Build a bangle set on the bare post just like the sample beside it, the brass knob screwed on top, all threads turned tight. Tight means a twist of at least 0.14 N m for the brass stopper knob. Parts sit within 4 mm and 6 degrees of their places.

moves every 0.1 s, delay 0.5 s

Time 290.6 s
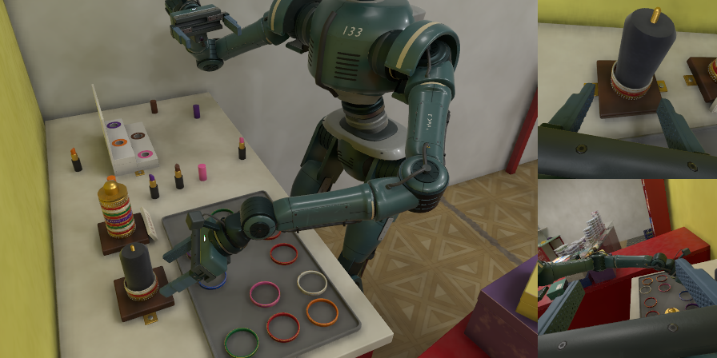C536 R468575492548507412412507453110e451624594 L452657392419557489486501599075e567616412

L537502467500489501500
L534502469499490501500e524494501
L526502476499493501500
L518501483500495501500
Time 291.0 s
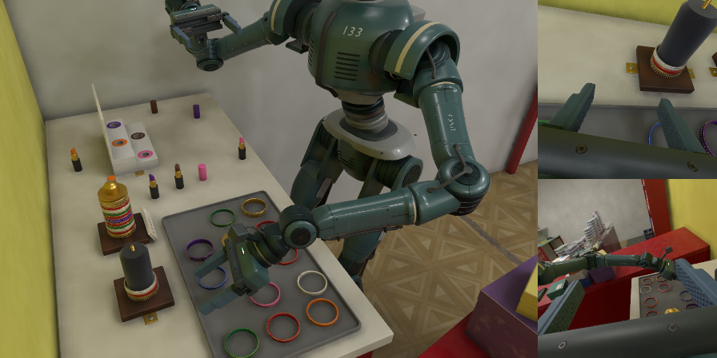C536 R468575492548507412412507453110e451624594 L469657381420555478473500596075e584615409

L509501492
hold
L500500500
hold
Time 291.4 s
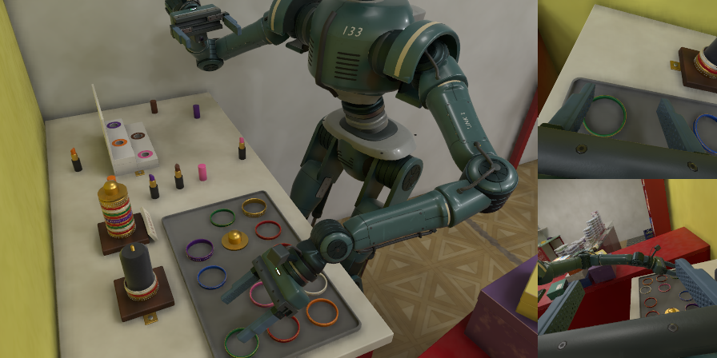C536 R468575492548507412412507453110e451624594 L485658367423554465459500591075e596614409

L499501500
L497508499
L495515499
L495517499
L496515499
L498513500
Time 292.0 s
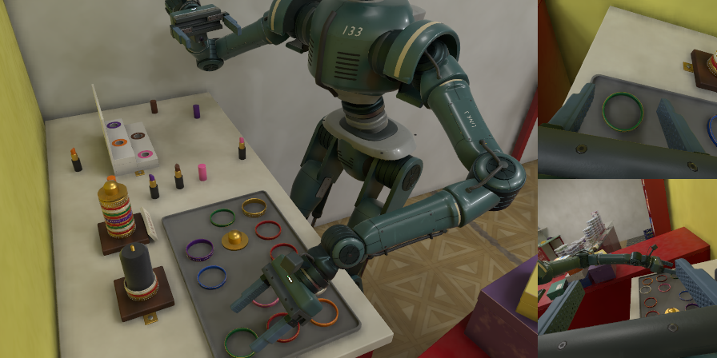C536 R468575492548508412412507453110e451624594 L488658364424553463456500590075e599613410

L500511500
L500506500
hold
L500500500
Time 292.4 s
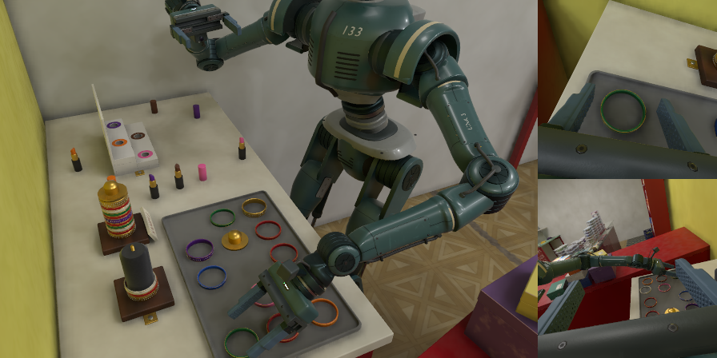C536 R468575492548508412412507453110e451624594 L486663364424553463457500590075e596615410

L500500500500499500481
hold
hold
hold
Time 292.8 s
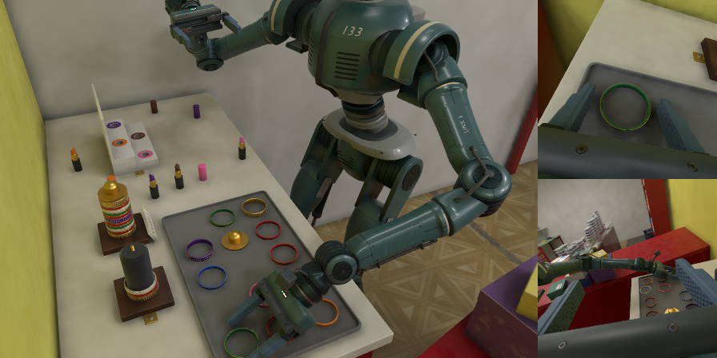C536 R468575492548508412412507453110e451624594 L486668364424553463457500590075e595618411

hold
hold
L500489500500500500497
L499477501500501500497
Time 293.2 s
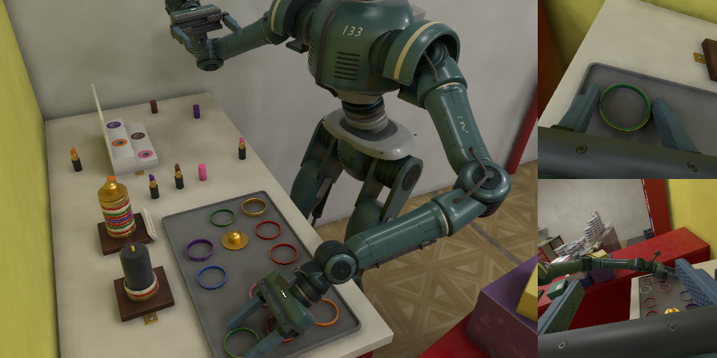C536 R468575492548508412412507453110e451624594 L486668364424553463456500590060e595618411

L491465505499502500497
L482462511500504500497e494485494
L471463517500506500500e484487494
L464467521500507500500
L460471523500508500500
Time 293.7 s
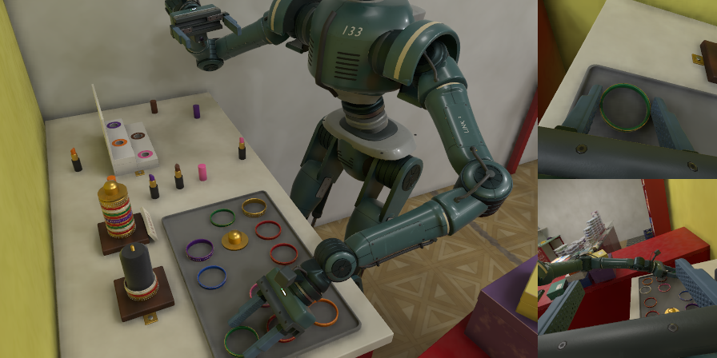C536 R468575492548508412412507453110e451624594 L486665364424553463456500590059e595618411

L461472522500508500500
L460472523500508500500
L459474524500508500500
L460479524500508500500
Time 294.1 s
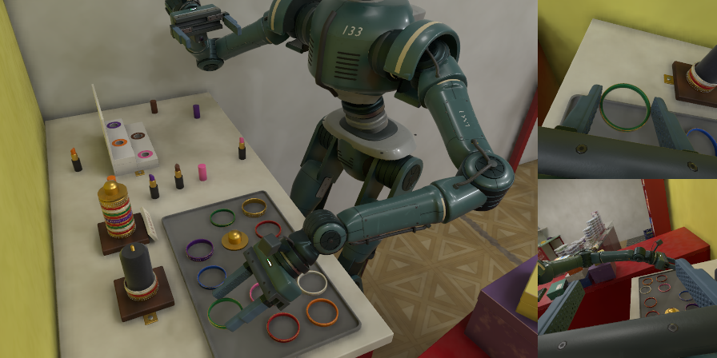C536 R468575492548508412412507453110e451624594 L477650369422553468462500592059e593612408

L460486523500508500500
L461492523500507501500
L463497521500506501500
L471500517500505500500
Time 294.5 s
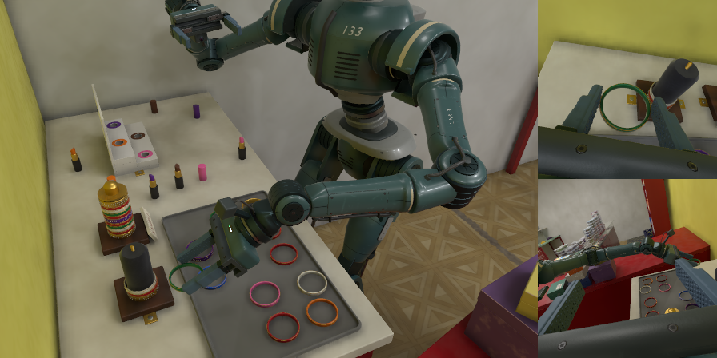C536 R468575492548508412412507453110e451624594 L460638378419553477473500596059e580610408

L479500512499504500500
L489500506
hold
L500500500
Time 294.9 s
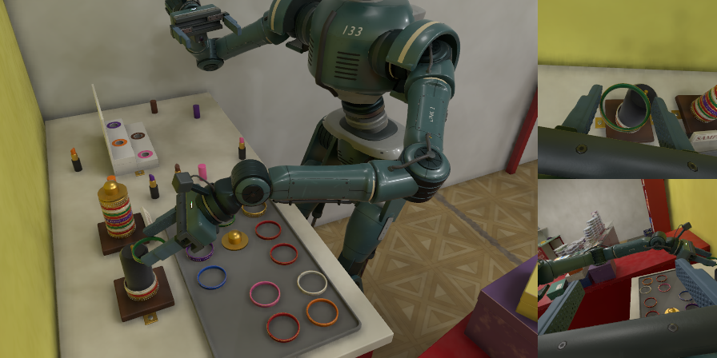C536 R468575492548508412412507453110e451624594 L444633388416553486483500599059e565609410

hold
L501502500
L500508500
L500514500
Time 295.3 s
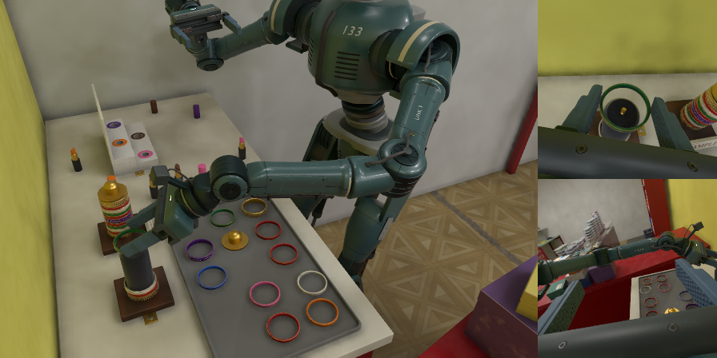C536 R468575492548508412412507453110e451624594 L436633392416553490488500599059e556609413

L500517500
L500516500
L500520500
L500525500
L500531500
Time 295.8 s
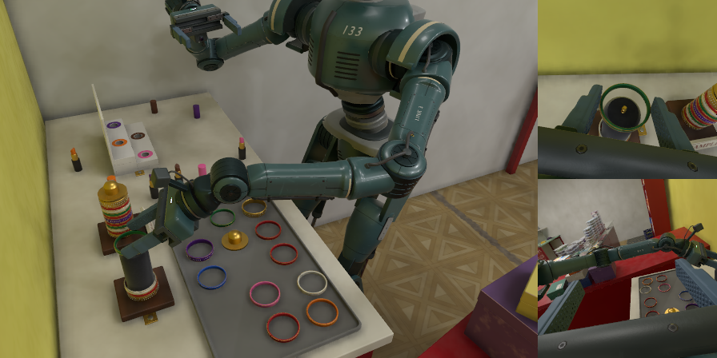C536 R468575492548508412412507453110e451624594 L436635392416553489488500599059e556609413

L500533500
L500530500
L500522500501500500516
L500512500
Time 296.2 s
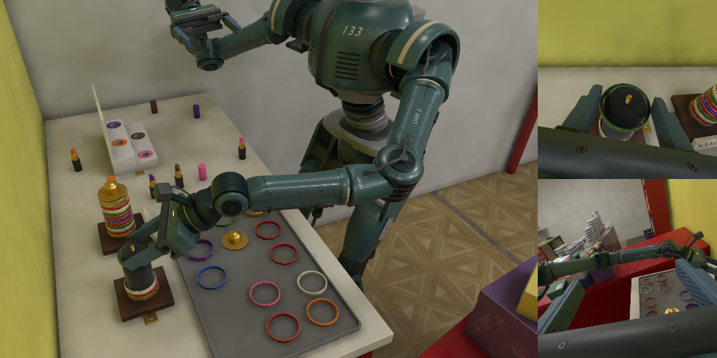C536 R468575492548508412412507453110e451624594 L436643392416553489488500599059e556612415

hold
hold
hold
hold
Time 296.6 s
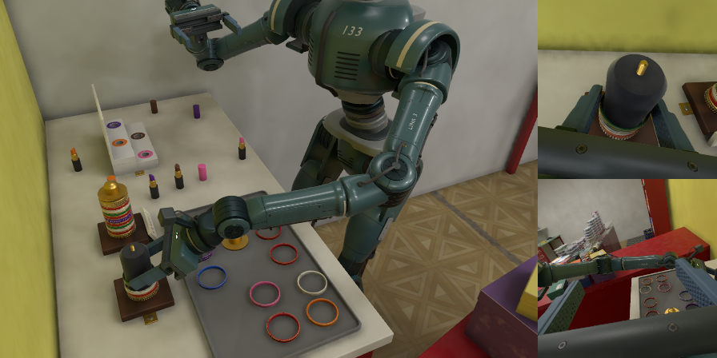C536 R468575492548508412412507453110e451624594 L436655392416553490488500599059e555618417

L511498501e513496492
L523496503
L537494502
L544495502500499500500
L549497496500497500500
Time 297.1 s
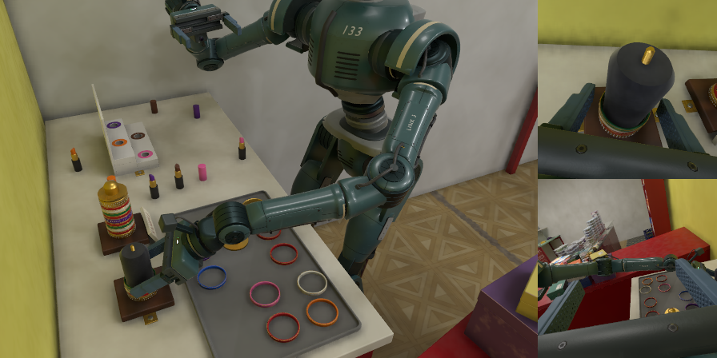C536 R468575492548508412412507453110e451624594 L436657392416553490488500599075e554619418

L550499490500494499500
L550502484501492499500
L548503481501492499500
L548504479500491499500
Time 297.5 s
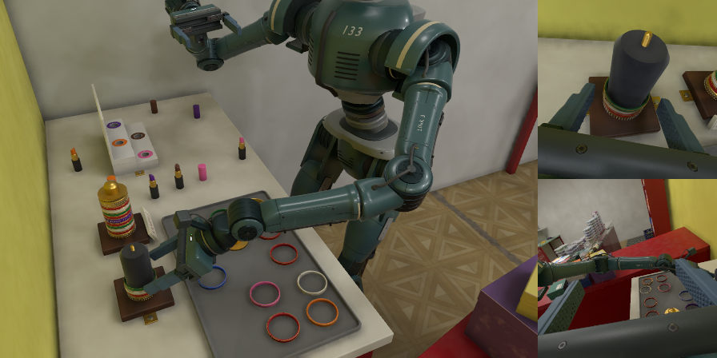C536 R468575492548507412412507453110e451624594 L444656393416553490488500599075e564618414

L548504479500491499500
L549504479500491499500
L549504479500491499500
L546504480501491499500
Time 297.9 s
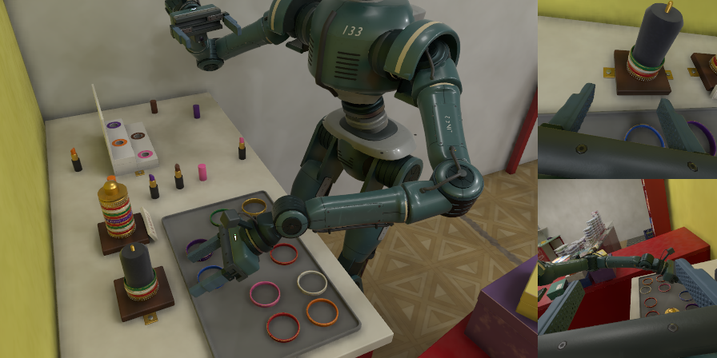C536 R468575492548507412412507453110e451624594 L465655390417554483480500598075e584617410

L542504482501492499500
L533503486500494500500
L523502490500496500500
L512501494
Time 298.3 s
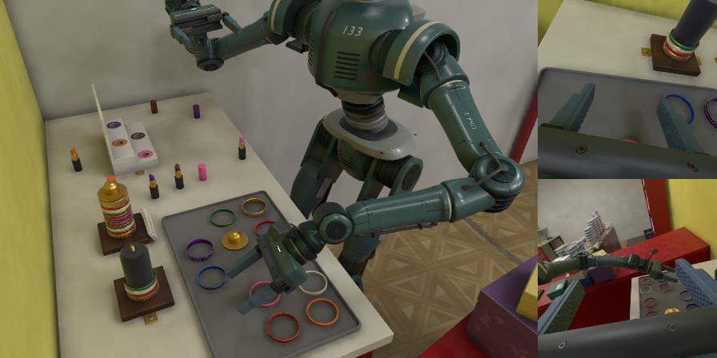C536 R468575492548507412412507453110e451624594 L486657381421555473467500595075e602614411

hold
hold
hold
L497508500
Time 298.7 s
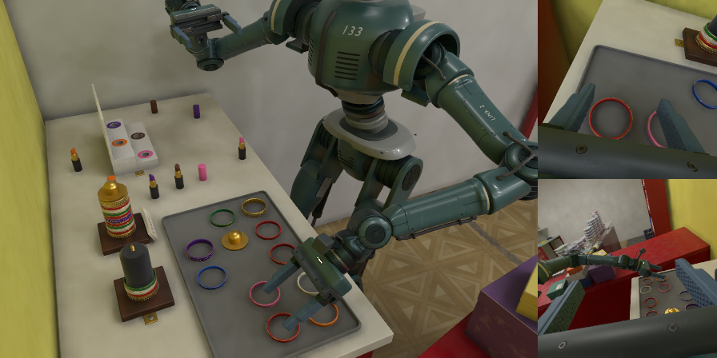C536 R468575492548507412412507453110e451624594 L503658374425556464457500590075e614609413

L495515499e493508499
L495519499e492509499
L497515499e494508500
L499513500e496508501
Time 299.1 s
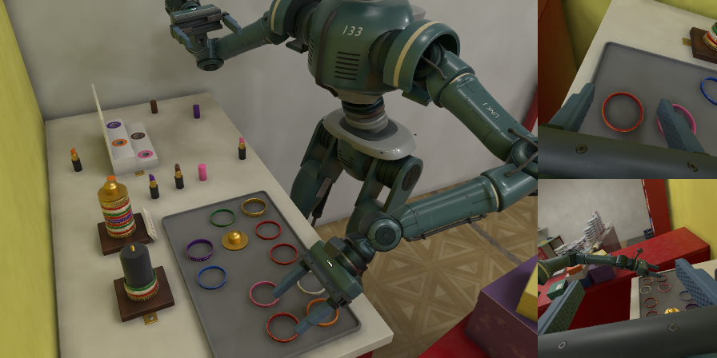C536 R468575492548507412412507453110e451624594 L506658372426556463456500590075e616607413

L500510500e498506501
L500506500e499504501
Le499501500
L500500500
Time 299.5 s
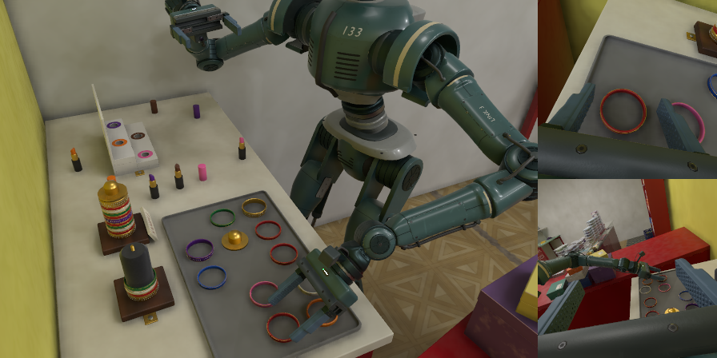C536 R468575492548508412412507453110e451624594 L504664372426556463456500590075e614610413

L500500500500499500481
hold
L500500500
hold
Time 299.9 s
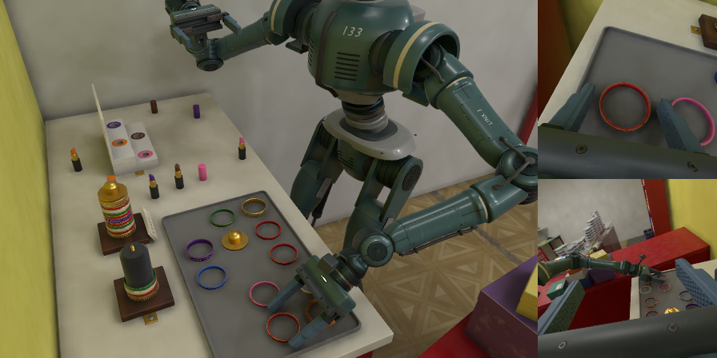C536 R468575492548508412412507453110e451624594 L504668372426556463456500590075e613612413

hold
hold
L500489500
L498477501
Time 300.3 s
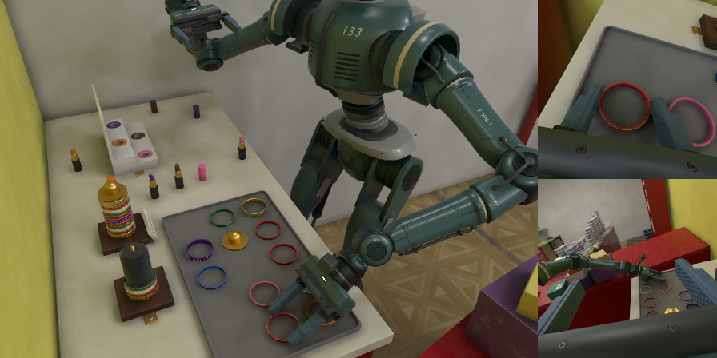C536 R468575492548508412412507453110e451624594 L504668372426556463455500589060e613613413

L488466503500502500500
L476464507500504500500
L464467511500505500500
L457473514500506500500
L453476514500507500500e463505492
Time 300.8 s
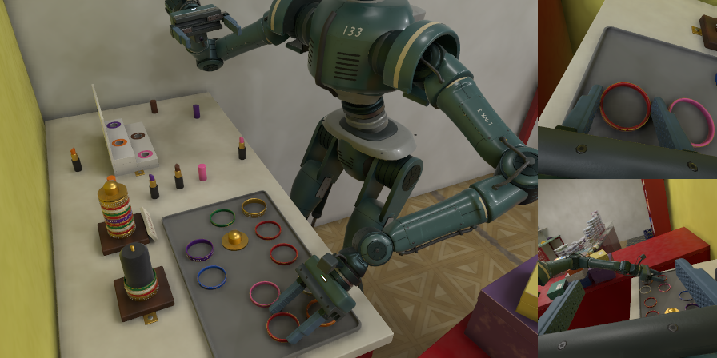C536 R468575492548508412412507453110e451624594 L504666372426556463455500589059e613612413

L453477514500507500500
L453477514499507500500
L454478515500507500500
L454478514500507500500
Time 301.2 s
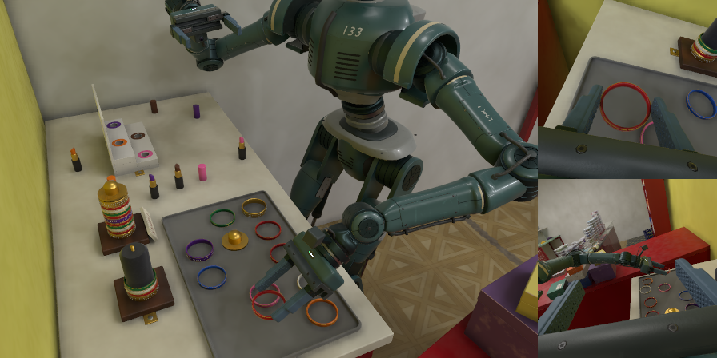C536 R468575492548508412412507453110e451624594 L495652374424556466459500591059e609609411

L453479514500507500500
L453484514500507500500
L454489514500507501500
L456494513500506501500
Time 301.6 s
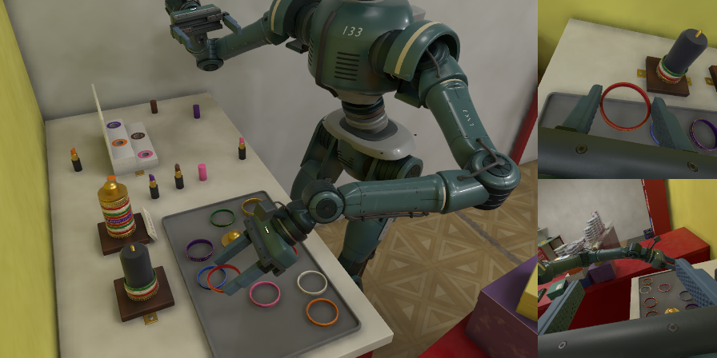C536 R468575492548508412412507453110e451624594 L476643380421556474468500595059e593612408

L459498512499505500500
L468500510499504500500
L477501508500503500500
L488501503
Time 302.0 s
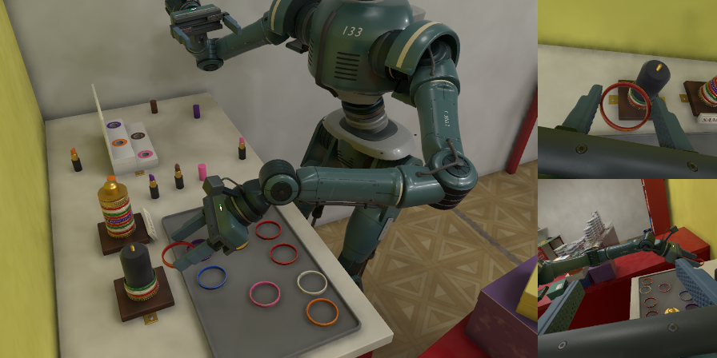C536 R468575492548508412412507453110e451624594 L456634386419556482478500598059e574611409

hold
hold
hold
hold
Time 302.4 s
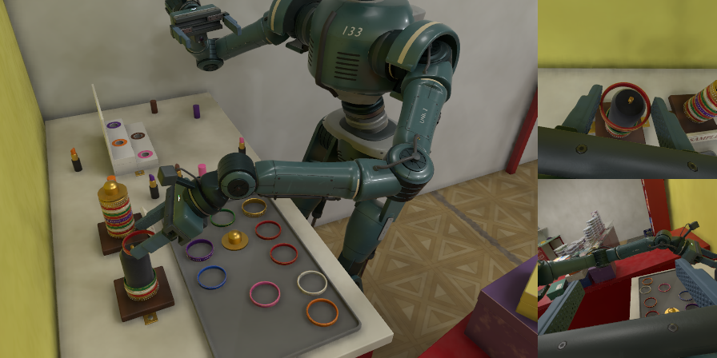C536 R468575492548508412412507453110e451624594 L439633392418556489486500599059e558610413

L501507500
L501514500
L501517500
L500515500
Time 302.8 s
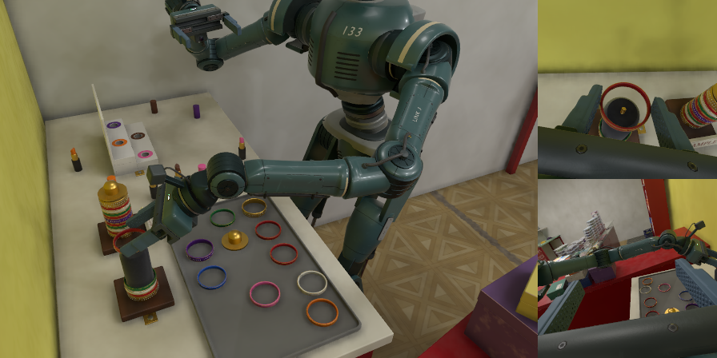C536 R468575492548508412412507453110e451624594 L436633392418556490487500599059e554610414

L500517500
L499521500
L500528500
L500531500
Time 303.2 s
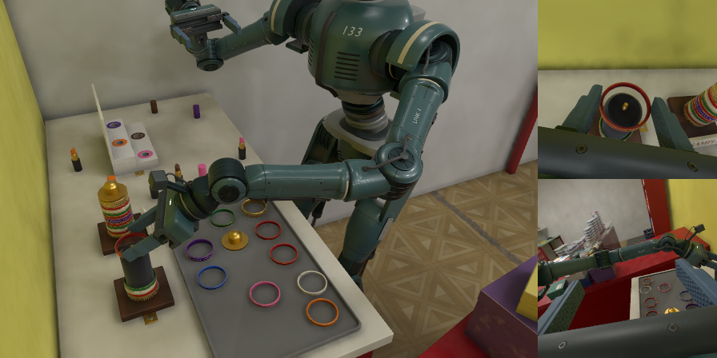C536 R468575492548508412412507453110e451624594 L436637392418556489487500599059e555611415

L500527500
L500520500500500500516
L500511500
hold
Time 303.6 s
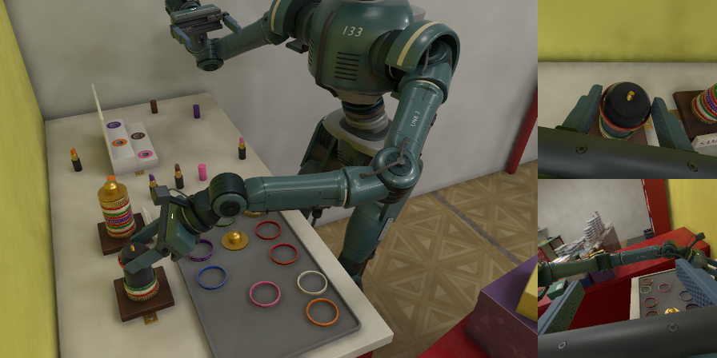C536 R468575492548508412412507453110e451624594 L436645392418556490487500599059e554614416

hold
hold
hold
L511498501
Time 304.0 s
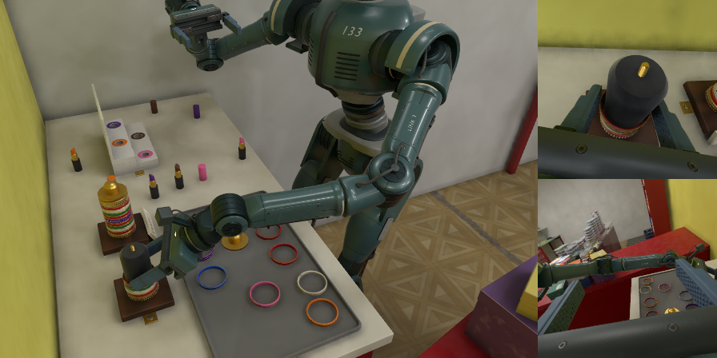C536 R468575492548508412412507453110e451624594 L436655392418556490487500599065e554619418

L524496504
L537496508
L543496515500501500500e548499485
L538500528500507500500e544498489
L529506542500513501500e533500494
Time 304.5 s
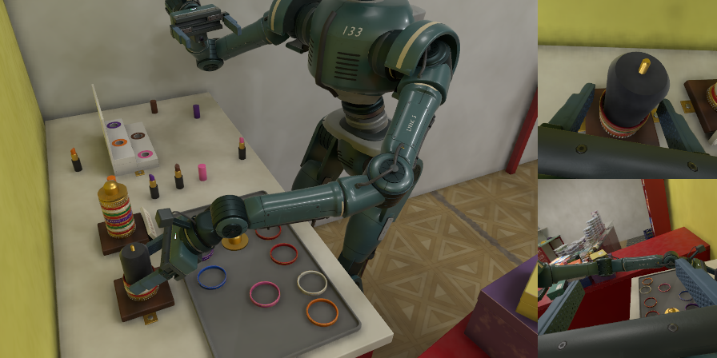C536 R468575492548508412412507453110e451624594 L436655392418556490487500599075e554619418

L521510549500516501500
L516511547501515500500
L511508538501512500500
L508506526500509500500
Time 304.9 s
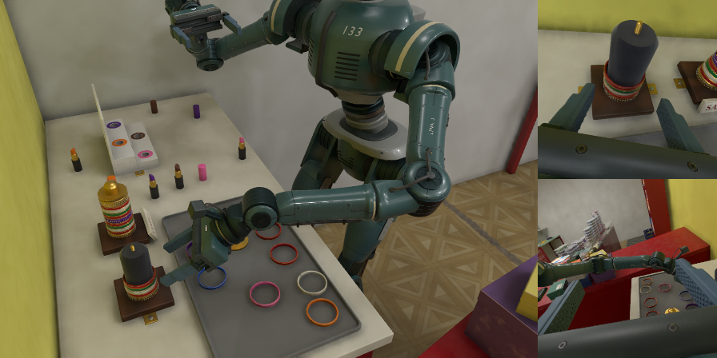C536 R468575492548508412412507453110e451624594 L452653397418556490488500599075e569620413

L504503514500505500500
hold
hold
hold
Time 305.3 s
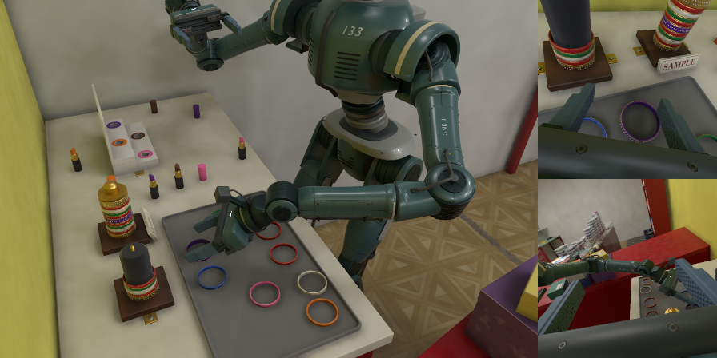C536 R468575492548507412412507453110e451624594 L460657416417555508509500600075e580620411

L498507501
L496515501
L495519501
L496516500
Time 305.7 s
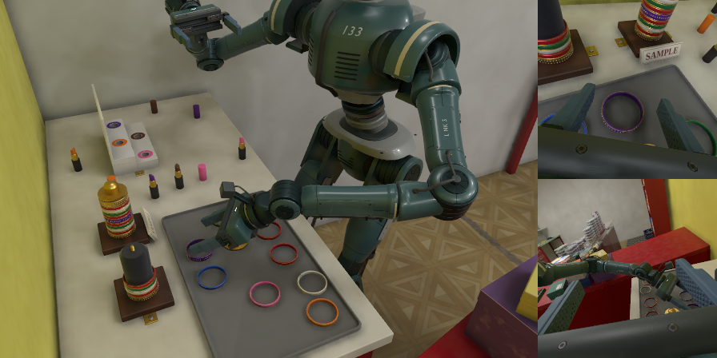C536 R468575492548507412412507453110e451624594 L461658421418555512515500599075e582621412

L498513500
L500510500
L501506500
L500502500
hold
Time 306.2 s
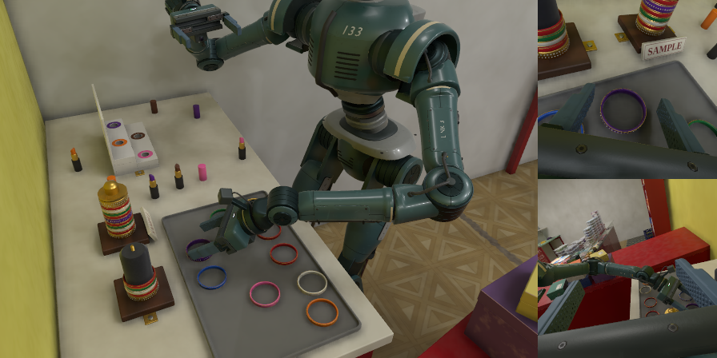C536 R468575492548508412412507453110e451624594 L460663421418555513515500599075e580623413

L500500500500500500481
hold
hold
hold
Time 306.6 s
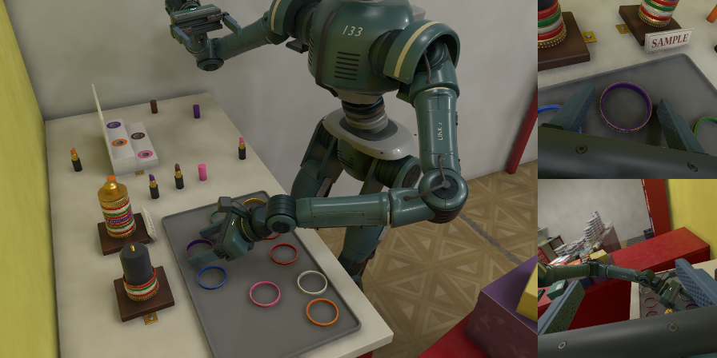C536 R468575492548508412412507453110e451624594 L460668421418555512515500599075e579625414

hold
hold
L500487499
L498473498
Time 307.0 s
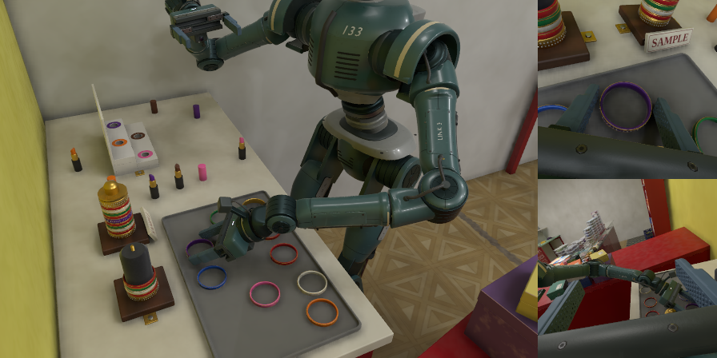C536 R468575492548508412412507453110e451624594 L460668421418555512515500599062e579625414

L494458492500498500500
L489452487500495500500
L483450479500492500500
L478453475500491500500
L473458469500490500500e473480497
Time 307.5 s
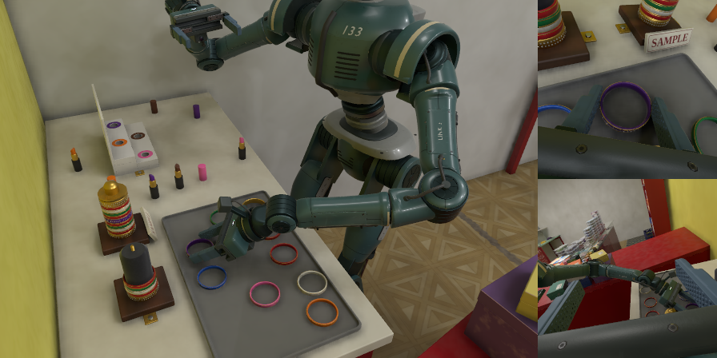C536 R468575492548508412412507453110e451624594 L460666421418555513515500599059e579624413

L471467465500491500500e469482500
L470480463499491500500
L470490464499491500500
L475497470500493500500
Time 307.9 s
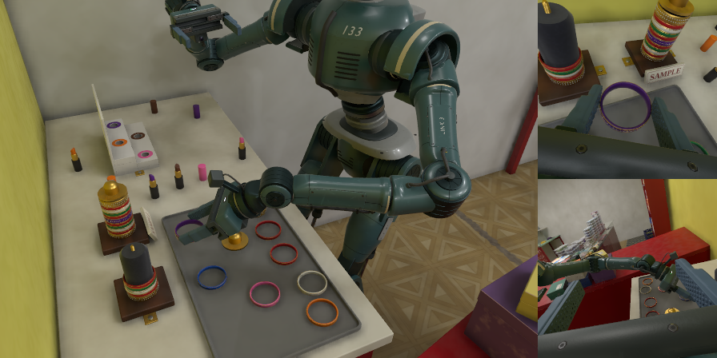C536 R468575492548507412412507453110e451624594 L456647416417555507509500600059e576618411

L482500477500495501500
L491502487
hold
hold
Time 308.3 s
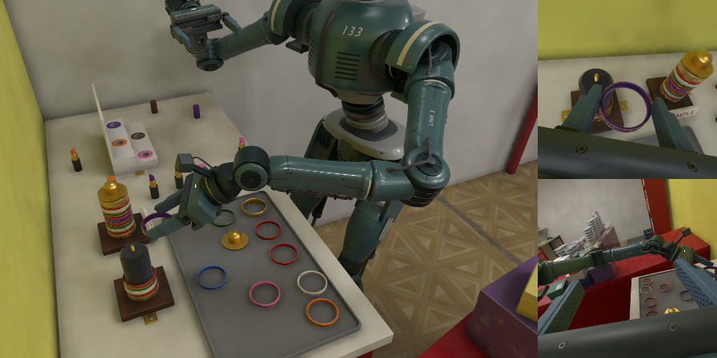C536 R468575492548508412412507453110e451624594 L444633402417556496495500600059e564611411

L500500500
L500502500
L499507500
L499513501
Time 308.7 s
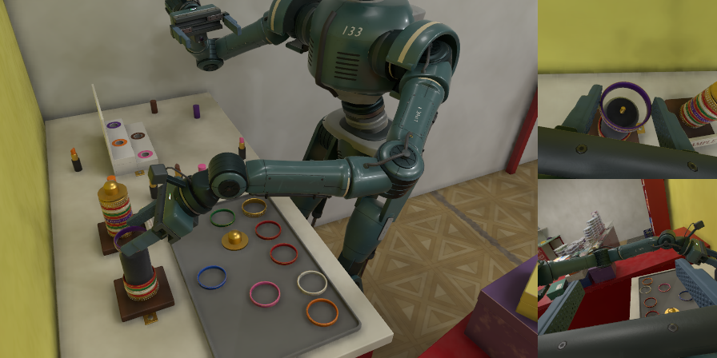C536 R468575492548508412412507453110e451624594 L436633392417555490488500599059e555610414

L499515501
L500515500
L500516500
L500519500
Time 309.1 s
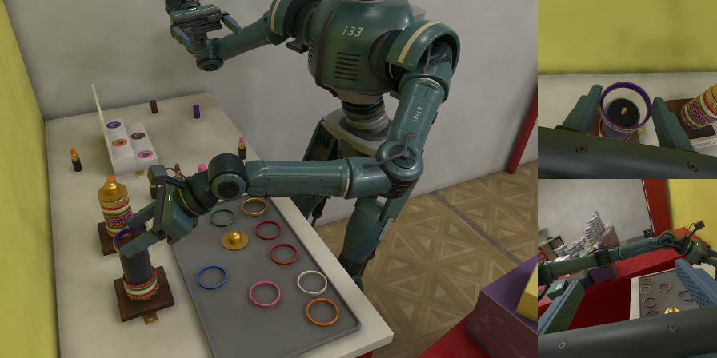C536 R468575492548508412412507453110e451624594 L436633392417555490488500599059e555610414

L500524500
L500529500
L500526500
L500519500500500500516
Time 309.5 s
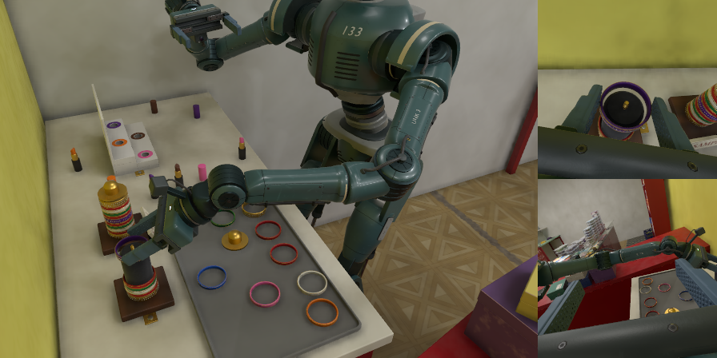C536 R468575492548508412412507453110e451624594 L436639392417555490488500599059e554612415

L500509500
hold
L500500500
hold
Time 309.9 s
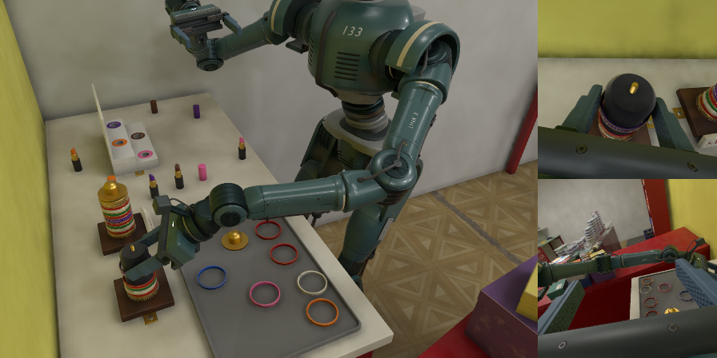C536 R468575492548508412412507453110e451624594 L436650392417555490488500599059e554616417

hold
L512498501
L525496503
L539495505
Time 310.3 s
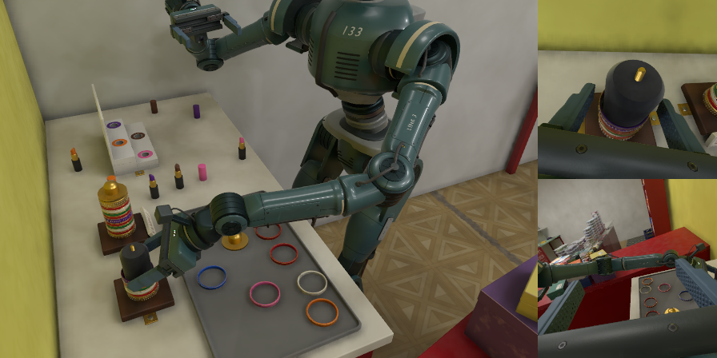C536 R468575492548508412412507453110e451624594 L436653392417555490488500599075e554618418

L546495509
L551498513500500499500
L552502517501500498500
L551505520501501498500
L550507522501501498500
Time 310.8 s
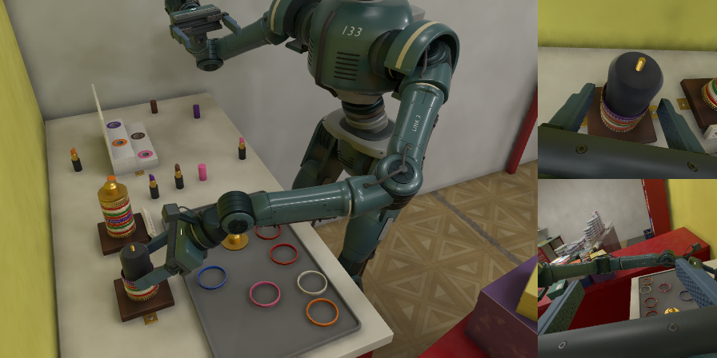C536 R468575492548507412412507453110e451624594 L440653393417555490488500599075e559619416

L550508522500501498500e547490500
L550508522500501498500e546485501
L550508522501501498500
L549508522501501498500
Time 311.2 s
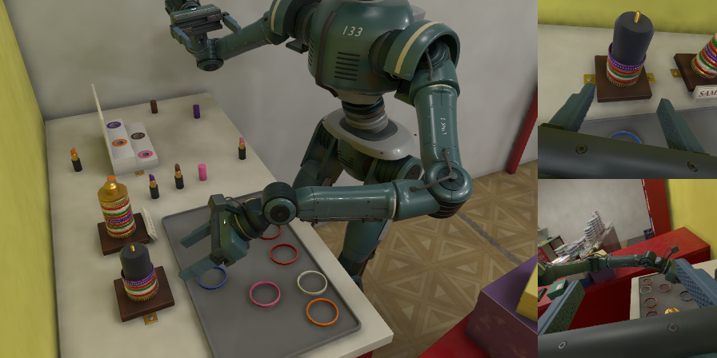C536 R468575492548507412412507453110e451624594 L461652398418556489487500599075e581619411

L547508521
L544507520500501498500
L535506516
L524504511
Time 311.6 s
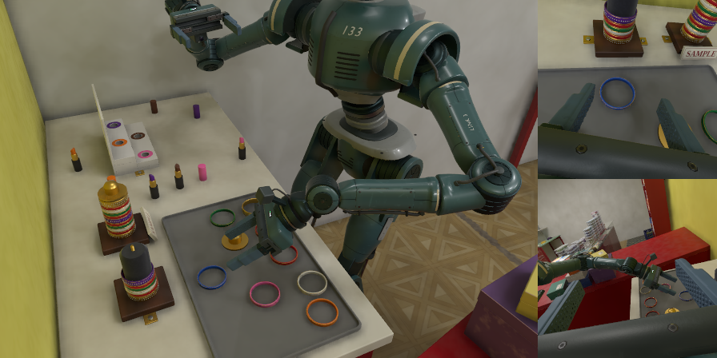C536 R468575492548507412412507453110e451624594 L481654407419558490489501599075e601615411

L512503506
hold
L500500500
hold
